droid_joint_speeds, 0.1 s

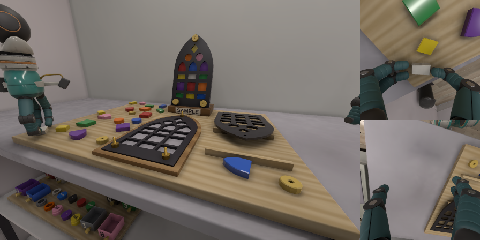R joints 132 100 -106 132 -77 78 145, 375 -299 931, 0 0 -100, 0 100 0, 126, tips 0 -75 146, 12 74 147, -12 74 147. L joints 119 87 -112 99 -76 65 -113, 501 382 844, 0 0 -100, -80 -60 0, 40, tips 0 29 130, 12 -28 131, -12 -28 131. Torso joints 408. Base. Camera 192 5 981, 95 5 -31, 6 -100 0

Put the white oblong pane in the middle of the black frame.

[0.00, 0.00, 0.00, 0.00, 0.00, 0.00, 0.00, 0.00, 0.000, 0.000, 0.000, 0.000, 0.000, 0.000, 0.000, 0.000, 0.000, 0.00, 0.00, 0.00, 0.00, 0.00, 0.00, 0.00, 0.73, 0.000, -0.049, 0.000, 0.000, 0.049, 0.000, 0.000, 0.049, 0.000, 0.000, 0.000, 0.000, 0.00]
